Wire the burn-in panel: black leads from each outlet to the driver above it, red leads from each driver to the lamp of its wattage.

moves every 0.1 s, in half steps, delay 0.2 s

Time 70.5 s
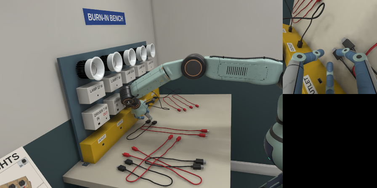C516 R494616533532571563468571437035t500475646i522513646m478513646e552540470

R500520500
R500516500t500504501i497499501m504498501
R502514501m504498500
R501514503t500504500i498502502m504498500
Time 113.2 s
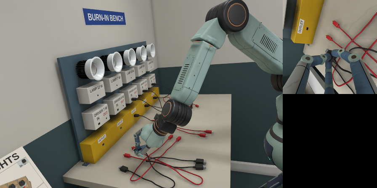C516 R484608431443569544556572459008t500495642i515504645m486504646e570497427

R503476560502498505500
R501482581504494506500
R498494597504490506500
R496504607503486508500
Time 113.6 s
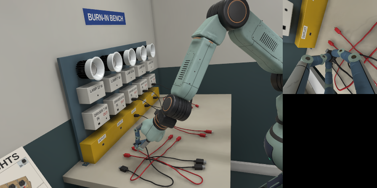C516 R485604439441567544554574459008t500495642i515504645m486504646e572494431

R493512610502484505500
R491516609501484503500
R484520609501484503500
R480524604502486501500
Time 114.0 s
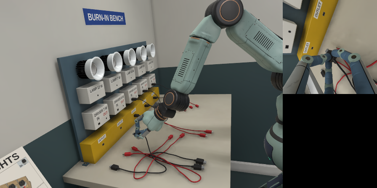C516 R484604461434564539554577466008t500495642i515504645m486504646e573492444

R476524592502488501500
R472520575502490501500
R470516557501494503500
R470514540503498503500
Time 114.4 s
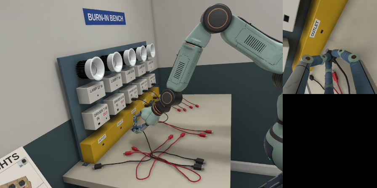C516 R480609483430563532557577472008t500495642i515504645m486504646e571497457

R475510524503500503500
R482506512
R490502504
hold
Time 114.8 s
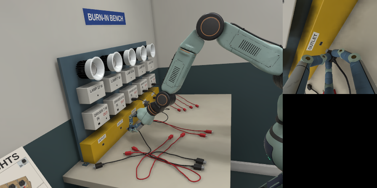C516 R473613493428562531556579475008t500495642i515504645m486504646e567502462

R501500498499500502500
hold
hold
R492498503502500501500
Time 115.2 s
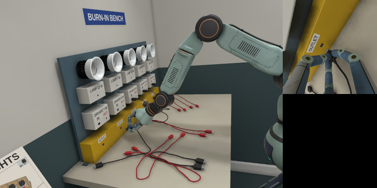C516 R472613493427561531556579475008t500495642i515504645m486504646e567503463

R484496506
R482496506503500499500
R482496506
R484498506502500501500
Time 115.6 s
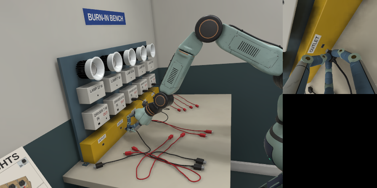C516 R471612494427561531555580475008t500495642i515504645m486504646e566504463

R487500505
R490500504
R490500504
R490500504
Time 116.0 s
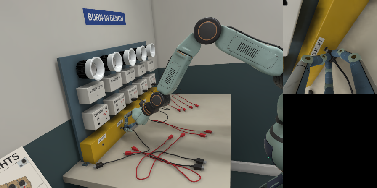C516 R467612495427560532555580476008t500495642i515504645m486504646e565506463

R490500504m531487478
R487502505t500512492i469488479
R483502508t500512493i469487479
R483504508
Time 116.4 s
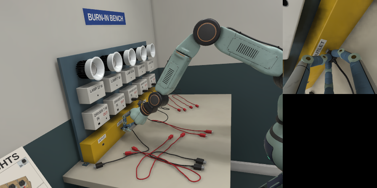C516 R465612496427560532555580476007t500496641i515504645m486504646e564507463

R481504509t500511494
hold
Rt500512492i470487479m530486479
hold
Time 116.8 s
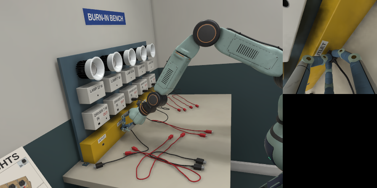C516 R463612497427560532555580476007t500497641i515505646m486504646e564508464

hold
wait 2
R497504503
R503502499t500509494i476489485m524489485
R503502499t500503498i491496496m509496496
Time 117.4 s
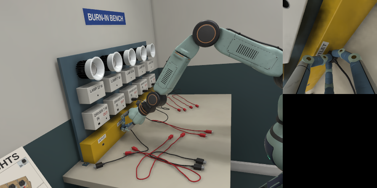C516 R463612497427560532555580476006t500497641i516505646m486505646e564508464

Rt500499500i501501500m500501500
Rt500498500i502502500m498502500
Rt500497500i503503500m497503500
hold
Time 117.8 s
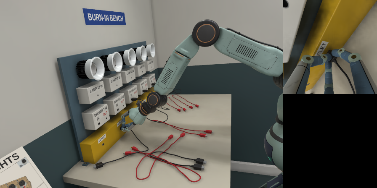C516 R464612497427560532555580476009t500496642i517505646m485504646e564507463

Rt500498500
Ri499500500m500501500
Rt500492501i502502500m497503500
R505496498t500487503i502504500m496504500
R510494496t500487503m496504500
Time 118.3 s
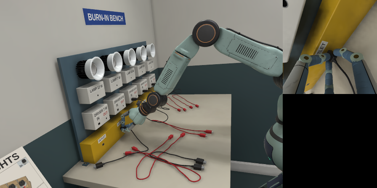C516 R464612497427560532555580476016t500493642i520507646m482507646e564508463

R518490493t500490503i501503500m498503500
R524488489t500494502i501502500
R535484484
R542478479t500498501m499501501
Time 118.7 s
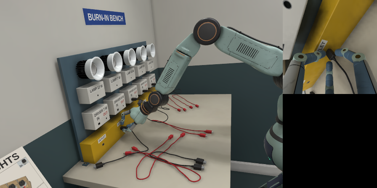C516 R466611496427560532555580476030t500479645i521511646m479511646e565505463

R540474467503498493500
R530474454504496484500
R513478445506492481500
R494484441504488480500
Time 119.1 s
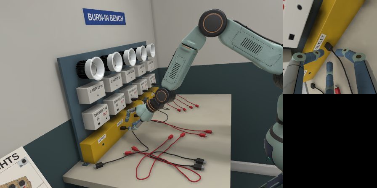C516 R474606490428561533557579477034t500475646i522512646m478512647e570498460

R486488442500486480500
R480492444496484483500
R475492442493480486500
R472494438491474492500
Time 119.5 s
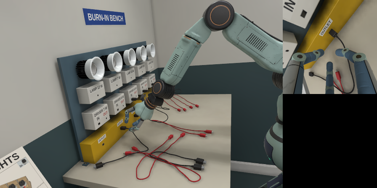C516 R475603478435570529569571484034t500475647i522512646m478512647e573494454

R459496422489458500500
R451500410490448504500
R456504420491456507500
R465506439492466509500
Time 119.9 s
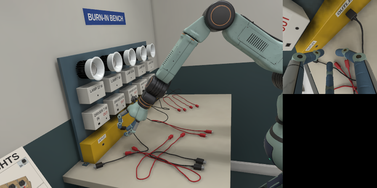C516 R468602463435575511576565496034t500475647i522512646m478512647e571495452

R469506450493472512500
R472512458494480515500
R473516460496484516500
R479524467497488512500
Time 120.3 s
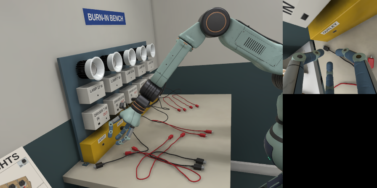C516 R460603448431572488571570512034t500475647i522512646m478512647e567500452

R483528473498492510500
R489528485
R493524495
hold
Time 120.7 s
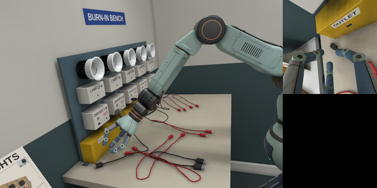C516 R454608440427565480563576517034t500475647i522512646m478512647e562506451

R499504502
hold
R500500500
R498500499
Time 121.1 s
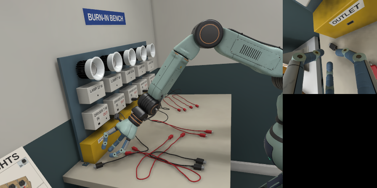C516 R453611439426564479562577517034t500475647i522512646m478512647e561508451

R482510497
R464520493500502500500
R456524492
R458524491
R470526494
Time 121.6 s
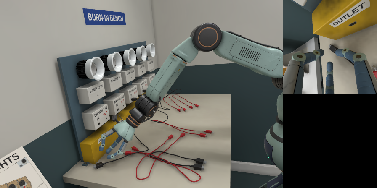C516 R450613439426564480562576517034t500475647i522512646m478512647e558512450

R482528497
R492524499
R497520501
R499512502
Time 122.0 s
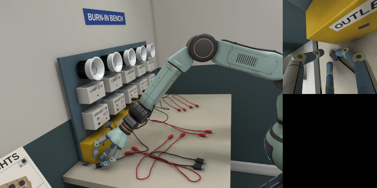C516 R443618437426565480562576517034t500475647i522512646m478512647e554521449

R500508500t500505500i497498500m505497499
R500506500i496498500
R500506500t500505500m505497500
R500508500t500505500i496499500m504498500
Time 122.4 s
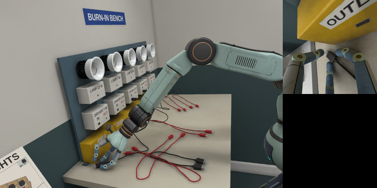C516 R442622437426564480562577516033t500476647i521512646m478512647e553523449

R500508500t500505500i496499500m504498500
R500510500t500505500m505499500
R498510499t500505500i501503501m500502500
R498512499t500505500m500503500
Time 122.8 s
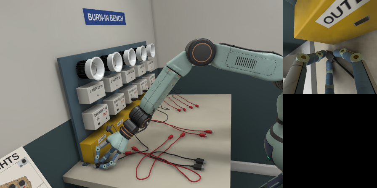C516 R442623437426564480562577516022t500482647i518508646m483508647e553524449

R498514499t500501499i497502500m504501499
Rt500507496i488497496m514496495
Rt500515491i478492489m524491487
Rt500521487i471489481m531487479
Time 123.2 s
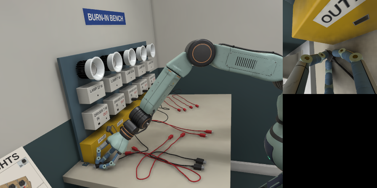C516 R442624438426564480562577516016t500488647i517505645m483505646e552524449

Rt500519488
R500502500
R500492500m530489480
R500474500t500516490m530489479
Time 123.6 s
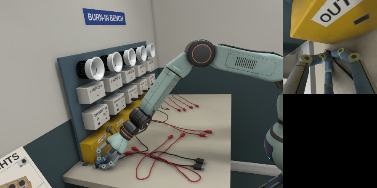C516 R442624437426564480562577516011t500491644i515503644m485503645e552525449

R501456498t500514492i471489481
R503446499
R500442500
R500462500t500513492i471489480m531488478
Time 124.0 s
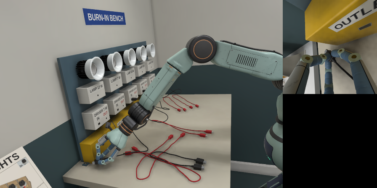C516 R442619437426564480562577516009t500494643i515504645m485504645e554521449

R500486500
hold
R500500500
R502498501t500512492i470490479
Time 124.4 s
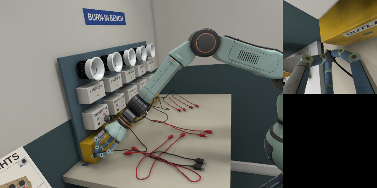C516 R442610437426564480562577516009t500494643i515504645m486504645e556516449

R512482507
R524464515501502498500t500512493m532489477
R543446522502506496500
R560436528500508494500
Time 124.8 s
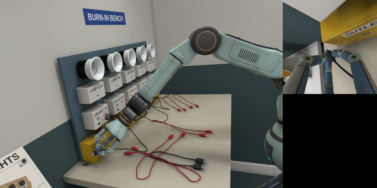C516 R444608439426564480562577516009t500494643i515504645m485504645e557514449

R579436534502512490500
R596440541502518486500
R604446546502524486500
R608456552504532486500t500511494i469490479m533489477
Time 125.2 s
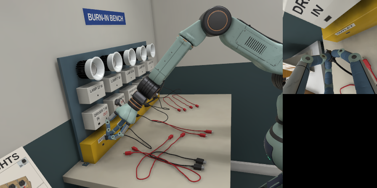C516 R458594445428568487567573512009t500494643i515504645m486504645e568498451

R604468562503540488500
R599476570504544491500
R575488575506542496500
R549496575507538503500t500510494i469490478m533490476
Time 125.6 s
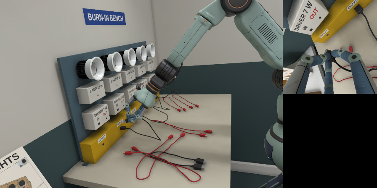C516 R481584458433574506574567495009t500494643i515504645m486504646e586482451

R518504581506536511500
R492508590506534518500
R465512583506526518500
R445514572504518517500
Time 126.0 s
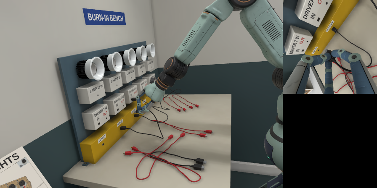C516 R489582476434570527566572478009t500494643i515504645m486504646e593478452

R442516556503512514500
R445514538502508510500t500509495i468490478m534490475
R458510523504504506500
R470508514502502505500
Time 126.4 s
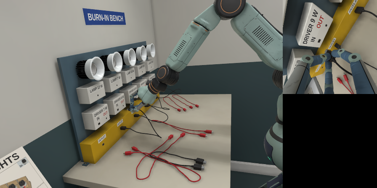C516 R478585490430561537555579472009t500494643i515504645m486504646e584484456

R484504506
R495500502
hold
Rt500508495i468491477m534491475
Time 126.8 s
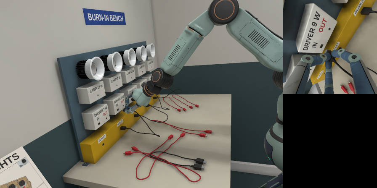C516 R473587493429559539552581472009t500494643i515504645m486504646e578489457

hold
hold
R492500503500498500500t500507496i469491478
R486500507502498501500
R483502508502498501500t500507497
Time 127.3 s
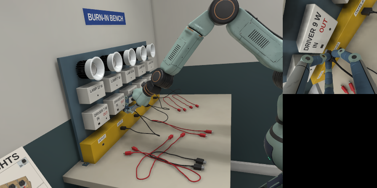C516 R473586493429559539552581472009t500494643i515504645m486504646e578489457

R484502506502496501500i468491478
R485500505
R487500505
R487500505t500506497
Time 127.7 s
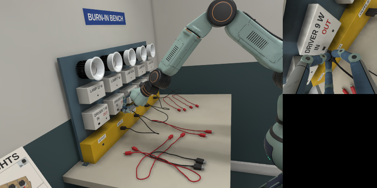C516 R470586495428558538552581474009t500493644i515504645m486504646e577491458

R490500504
R490500504
R490500504
R487502505m535491474
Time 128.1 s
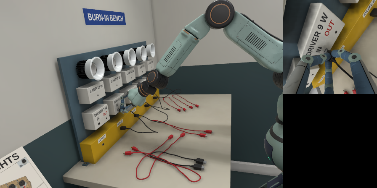C516 R467587496428558538552581474009t500493644i515504645m486504646e575492459

R484504506t500505497
R482502507i468491477
R479502508t500504498
R481504509t500503499
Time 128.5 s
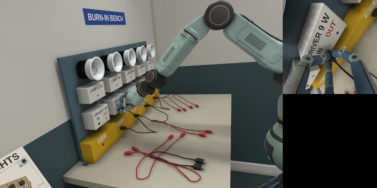C516 R465587496428558538552581474009t500494643i515505645m486505645e574493459

Rt500514490i472487482m529486479
hold
Rm529486480
R490504504t500512492i472488482
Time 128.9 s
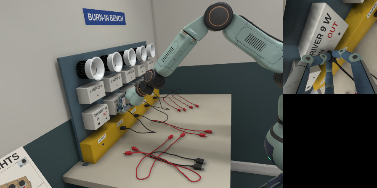C516 R464586497428558538552581474008t500495642i515505644m486505645e574494460

R495502502
R503502499t500509494i477490486m524489484
R504500500t500504498i490496496m510495495
Rt500499500i500501500m500501500
Rt500497500i502502500m498502500
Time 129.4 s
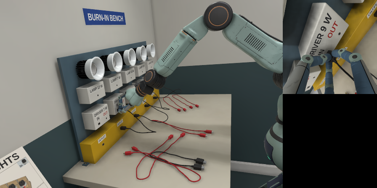C516 R464586497428558538552581474008t500496641i516504644m486505645e574494459

hold
R500502500
Rt500495501i503503500m497503500
R505498498t500488503i506506501m494506500
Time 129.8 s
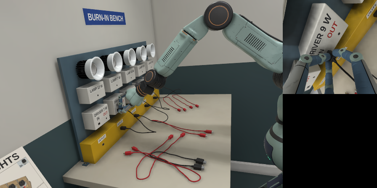C516 R464586497428558538552581474013t500493642i518506645m483506646e574493459

R510494496t500486504i505506502m494506501
R517490492t500489503i501504501m497504500
R523488488t500493502i499502501m499502501
R533484484
